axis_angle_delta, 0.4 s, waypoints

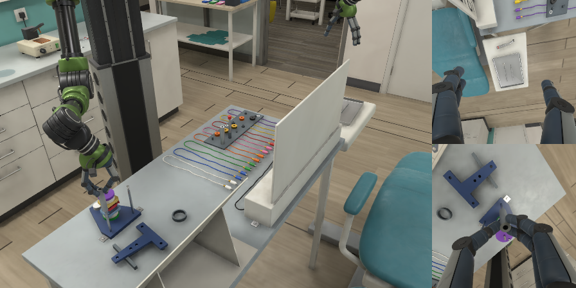R 574 -350 187, -1 -8 -100, -33 -94 8, 6, tips 0 -13 144, 12 11 146, -12 10 146. L 472 758 394, -1 0 -100, -99 -10 1, 126, tips 0 75 145, 12 -74 147, -12 -74 147. Base. Camera 1492 -518 909, -71 44 -55, 55 83 -3

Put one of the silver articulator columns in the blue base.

right position: 0.0 -0.1 -4.8; gripper: 0.0; thumb: 0.0 0.9 -0.4; index: 0.0 -0.8 -0.3; middle: 0.0 -0.9 -0.4
left position: 0.0 0.0 0.0
base: 0.0 0.0 0.0
